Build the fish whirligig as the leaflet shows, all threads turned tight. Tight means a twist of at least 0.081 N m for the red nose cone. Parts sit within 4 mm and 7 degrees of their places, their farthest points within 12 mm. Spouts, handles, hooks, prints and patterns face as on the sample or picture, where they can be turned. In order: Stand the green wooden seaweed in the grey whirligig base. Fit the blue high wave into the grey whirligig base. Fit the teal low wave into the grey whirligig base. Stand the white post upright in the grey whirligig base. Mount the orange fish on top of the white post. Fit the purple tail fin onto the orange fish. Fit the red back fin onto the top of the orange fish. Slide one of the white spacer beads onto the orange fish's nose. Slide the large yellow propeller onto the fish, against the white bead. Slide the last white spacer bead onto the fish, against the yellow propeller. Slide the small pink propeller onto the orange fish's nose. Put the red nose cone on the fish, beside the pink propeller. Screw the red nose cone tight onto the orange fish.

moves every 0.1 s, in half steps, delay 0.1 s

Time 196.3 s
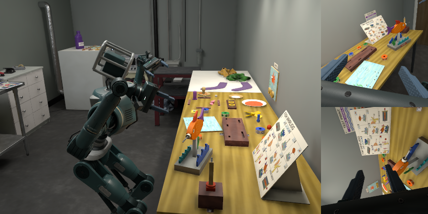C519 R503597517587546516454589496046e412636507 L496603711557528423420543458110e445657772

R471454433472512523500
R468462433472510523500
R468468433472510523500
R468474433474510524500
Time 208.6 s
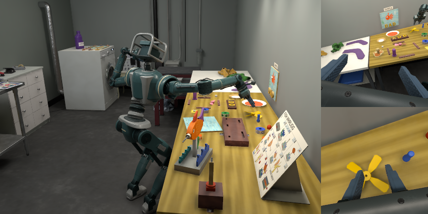C519 R654667711555582484474499403046e564619674 L471603869595528487475543413110e392657875

R509556524
R503554510502498499500
R500544503
R500530500
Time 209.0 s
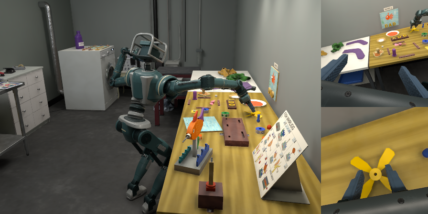C519 R657679717555582486477499403046e568616680 L471603869595528487475543413110e392657875

R500518500
R500510500
hold
hold
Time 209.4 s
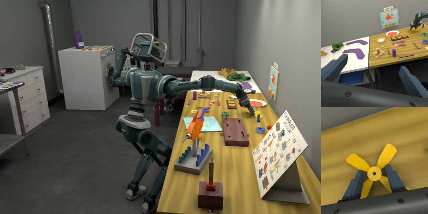C519 R657683717555582486477500403046e569617680 L471603869595528487475543413110e392657875

hold
Re499510496
Re500526490
Re501536489
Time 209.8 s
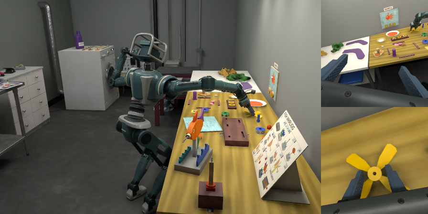C519 R657683717555582487477500403046e569618680 L471603869595528487475543413110e392657875

Re500532490
Re499526493
Re501526494
hold
